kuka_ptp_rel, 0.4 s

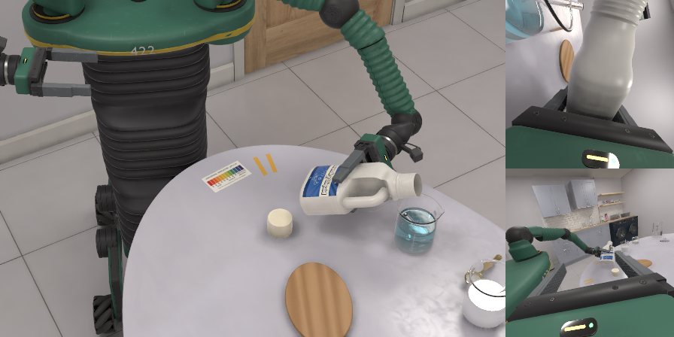R joints 39 37 7 128 62 89 15, 371 -111 346, 10 99 -7, 99 -10 2, 110. L joints 58 93 13 52 67 82 104, 565 422 113, 70 -70 -12, -20 -35 91, 75. Torso joints 658. Base. Camera 1794 57 1373, -72 9 -68, 13 99 0

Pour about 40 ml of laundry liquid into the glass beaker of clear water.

L: PTP_REL {A1 0.30, A2 -1.13, A3 0.18, A4 1.65, A5 0.50, A6 1.53, A7 5.87}
L: GRIP(64.8)
